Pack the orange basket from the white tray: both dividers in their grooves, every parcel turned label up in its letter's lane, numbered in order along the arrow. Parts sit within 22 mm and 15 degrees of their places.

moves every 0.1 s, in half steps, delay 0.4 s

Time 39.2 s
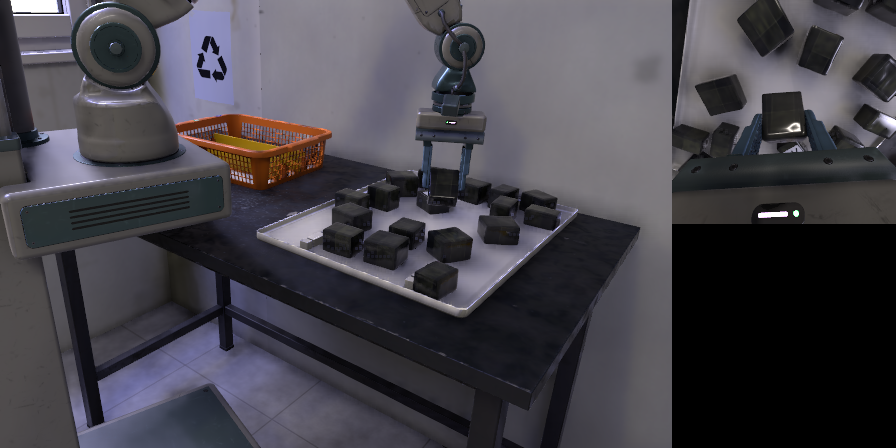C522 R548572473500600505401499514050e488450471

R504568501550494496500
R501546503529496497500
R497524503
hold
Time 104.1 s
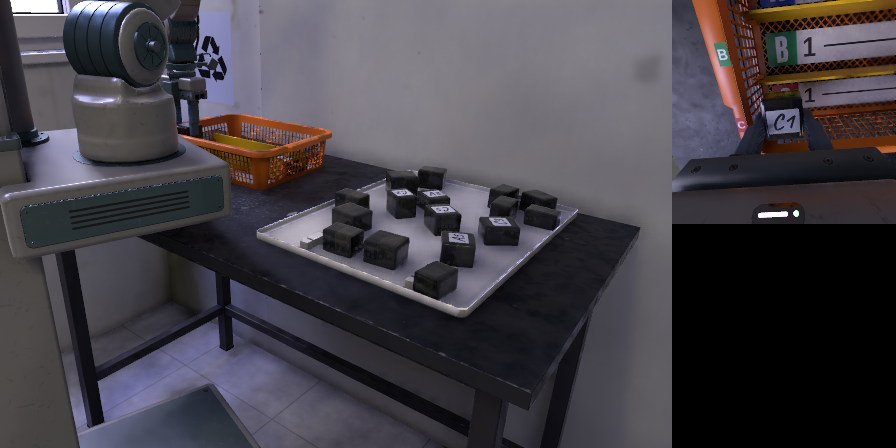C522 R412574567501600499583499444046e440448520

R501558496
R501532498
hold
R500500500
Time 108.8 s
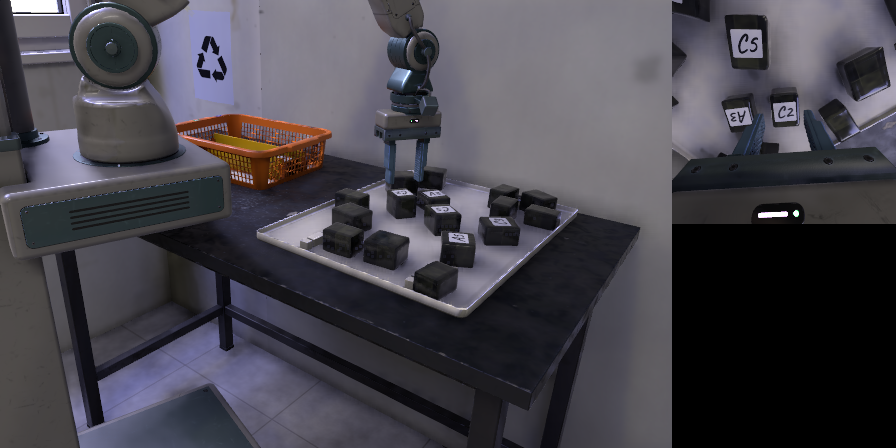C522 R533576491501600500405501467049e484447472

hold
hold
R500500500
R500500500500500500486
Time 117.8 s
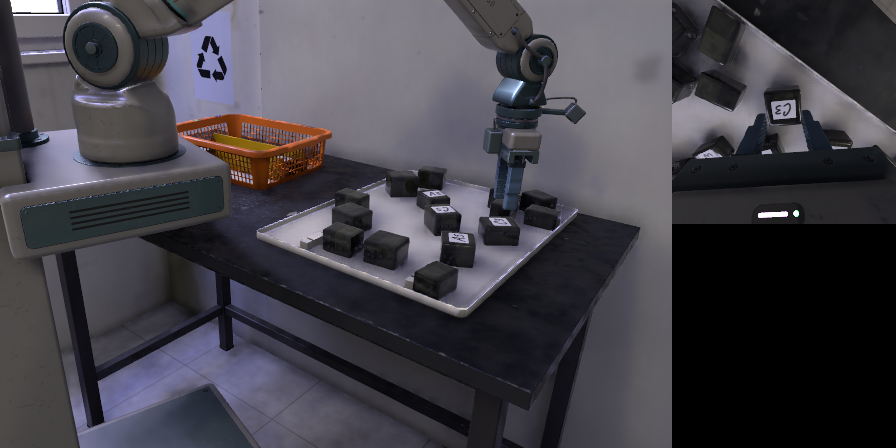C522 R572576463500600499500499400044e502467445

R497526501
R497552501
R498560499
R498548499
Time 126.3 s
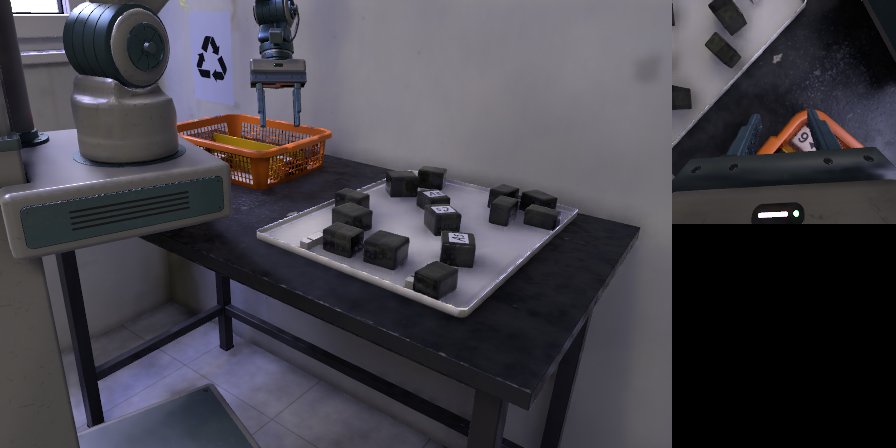C522 R475559520510591459403500476058e444434498

R591542426479446480500
R562560450486462487500e512558576
R533566471492478493500
R513544488497490497500
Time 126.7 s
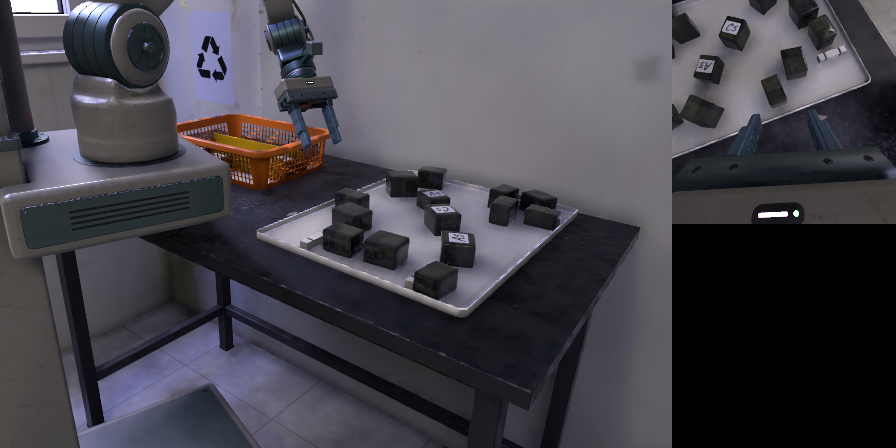C522 R497563501538579452421500439058e448437502

R504516495
hold
hold
hold
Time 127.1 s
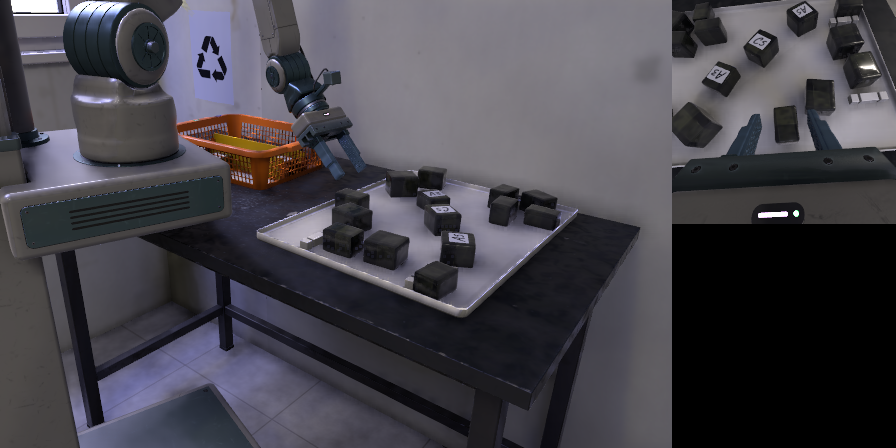C522 R509575492555571456438500422058e451448515

hold
R501500503
R501502503
hold
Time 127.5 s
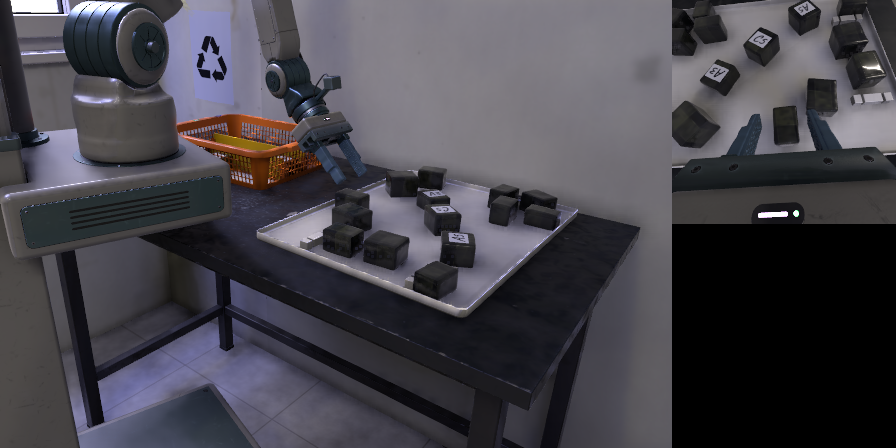C522 R509575492556571456438500421058e452450517

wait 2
R499528497501500498493
R499556496
R501564498
R500548500
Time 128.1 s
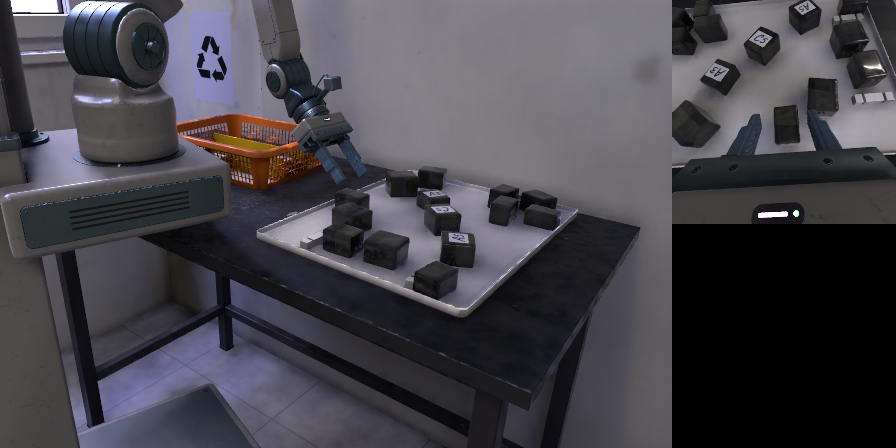C522 R509575492556571456438500421058e452450517

R498526499500500500500
hold
hold
hold
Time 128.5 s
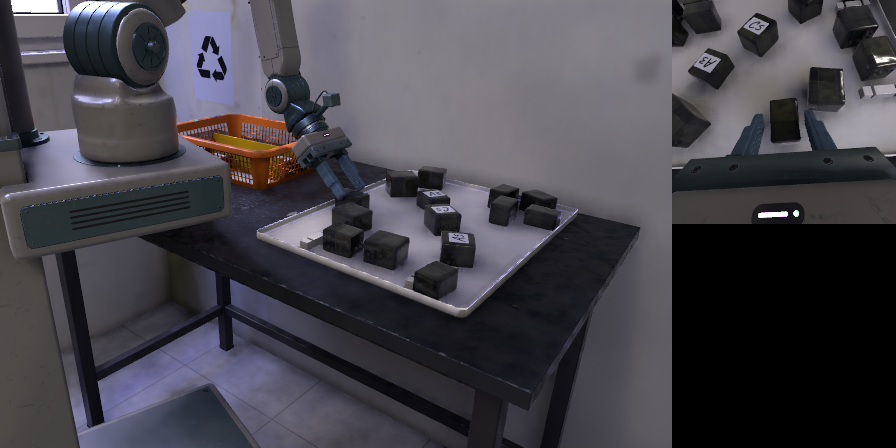C522 R510584492556570456438501421051e454458523

hold
R500500500500500500484
hold
hold
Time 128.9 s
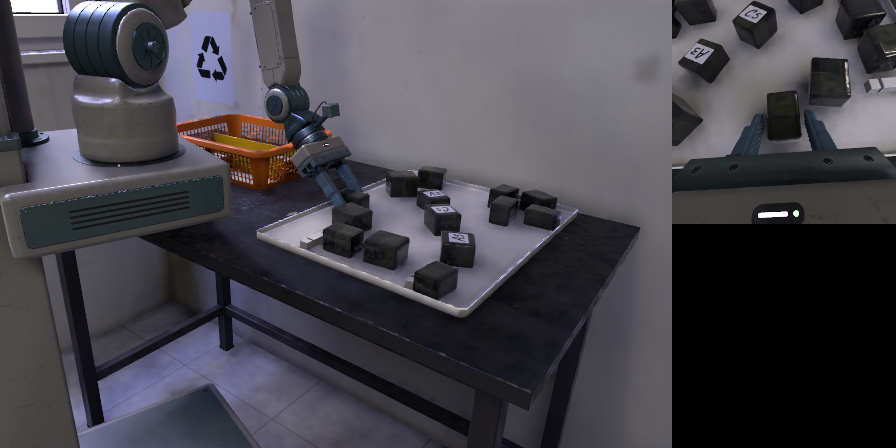C522 R509587492556570456438501421051e455461526

hold
R500494500501500503500
R500466500507504509496
R503436499517510519500
R509432499526514530500
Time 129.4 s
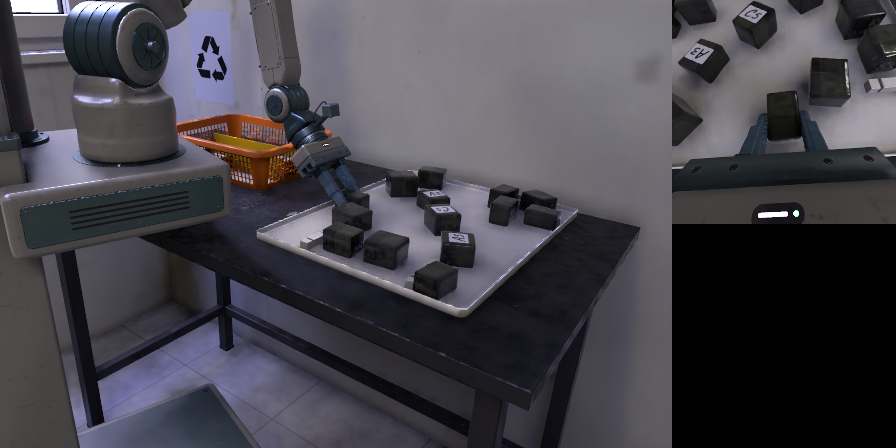C522 R509587492556570456438501421038e455461526

R515444501534516537500
R521452505537518538500e545432346
R525466507541518540500e551458361
R529490508546518539500e564488378
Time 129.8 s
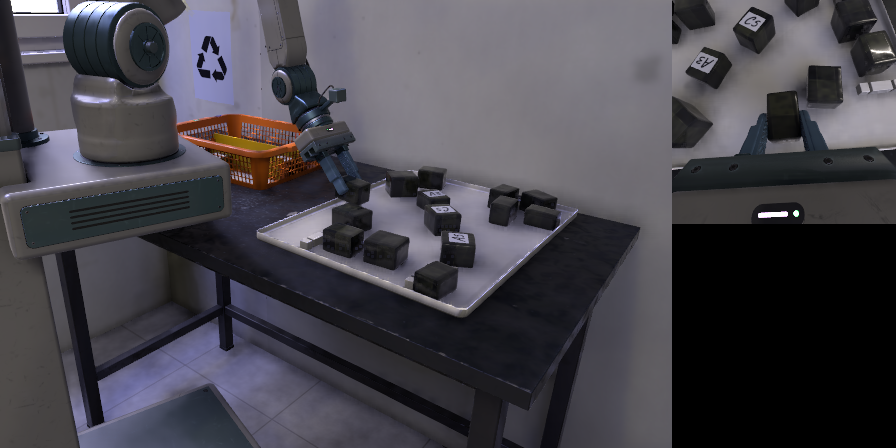C522 R509579492548578460435501424038e455452517

R532508511546520539500e577510387
R535516510550520539500e583528385
R535520510558522541500e586544380
R538522511564524541500e590562377
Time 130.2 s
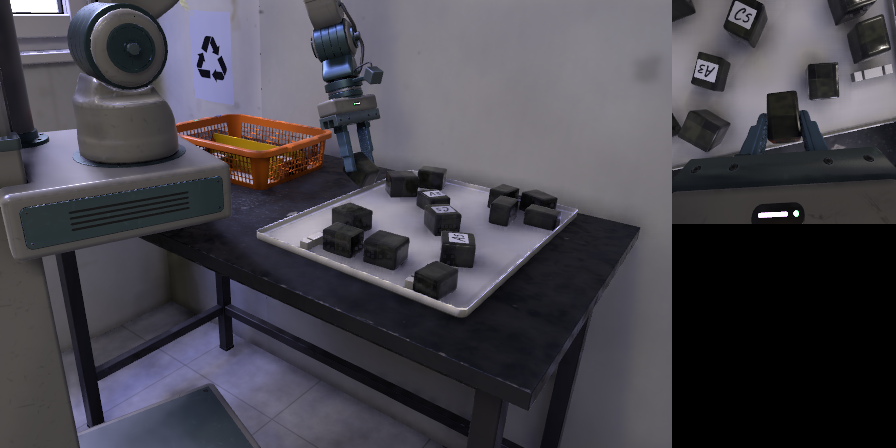C522 R513571493520596478426500433038e464438489

R536534513570526543500e596588360
R532548511577528542500e597622337
R523550508569526533500e577632340
R511542504550518522500e546612374
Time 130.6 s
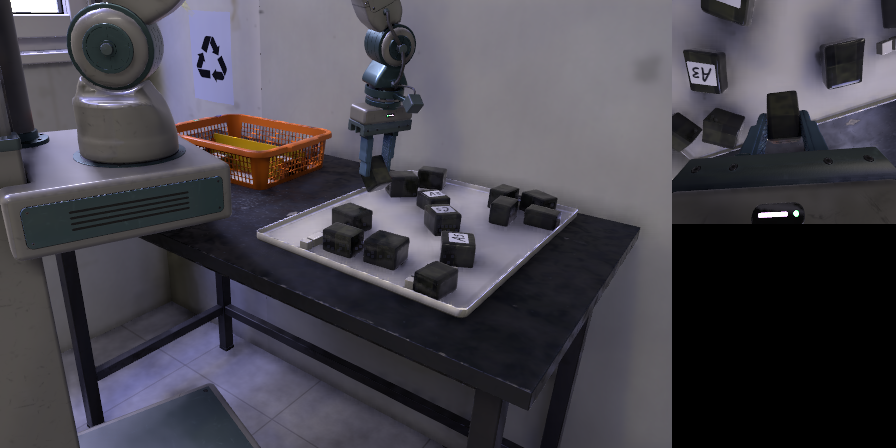C522 R520574495491599513417500445038e480442466

R501528504528510512500
hold
hold
hold
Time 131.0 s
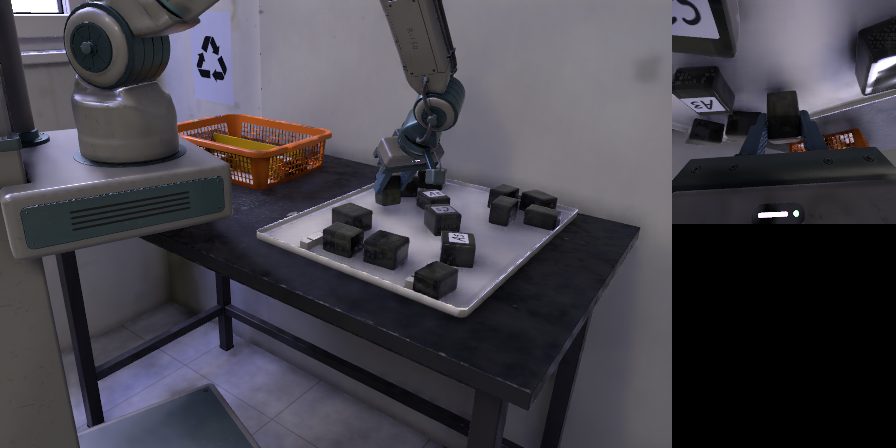C522 R526583496475577558408500460038e498463437

hold
hold
hold
R498502499
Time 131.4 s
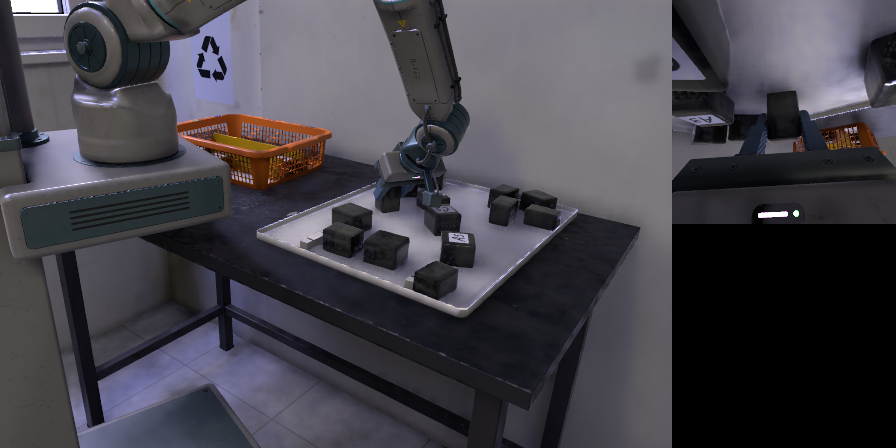C522 R526585497474571565407500463038e500472428

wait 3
R497504501477500492510
R497504501453500482500
R498502506435498475500e469408637
R499500502429498473500e461418656
R502498501430500471500e453434670
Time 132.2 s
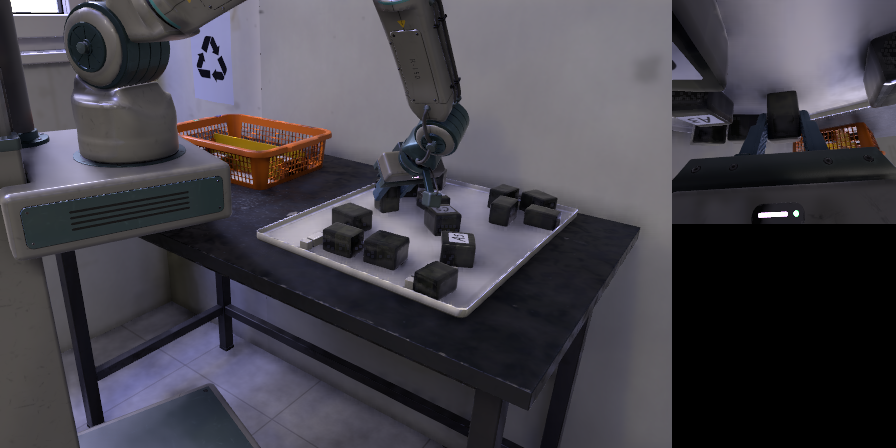C522 R526585497474572565407500463039e500472428

R501498503433500473500e447454676
R499498504435500473500e443478675
R499500502435500475500e441500670
R500500500431500474500e441520664
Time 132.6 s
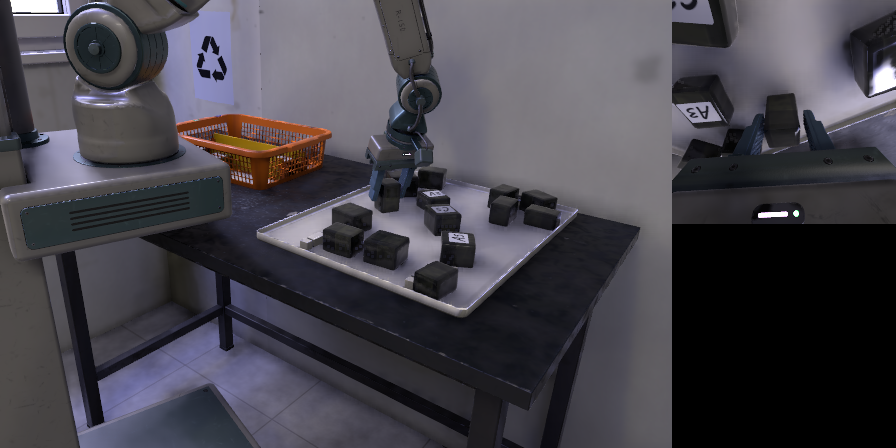C522 R526586497488596527407499462048e495457451

R500500500428500471500e447542651
R502500501424498469500
R502498501424498469500e449582641
R501496503447500477500
